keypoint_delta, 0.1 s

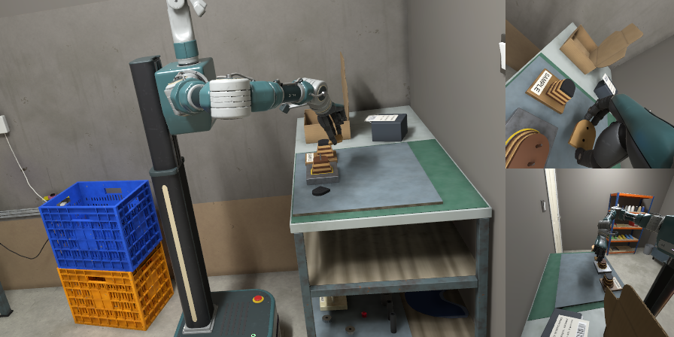R 195 478 1480, 27 96 3, 28 -11 95, 46, tips 15 17 124, 24 78 125, 6 77 125, -10 42 57, -22 41 52. Camera 1458, -5 35 94, 99 15 0

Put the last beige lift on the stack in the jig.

R478503479474502507455513482t500508498i500497500m500497499r500500500l501499500
